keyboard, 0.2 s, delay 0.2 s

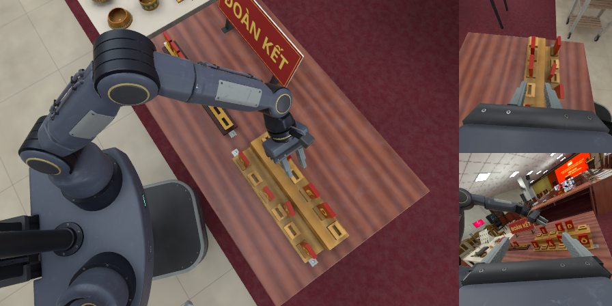R -50 593 -184, 47 7 88, 80 39 -45, 110. L 158 722 150, 36 77 -53, -83 0 -56, 36. Camera 894, -3 97 26, 100 3 0

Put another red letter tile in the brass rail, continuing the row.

L> d17 f5 s19
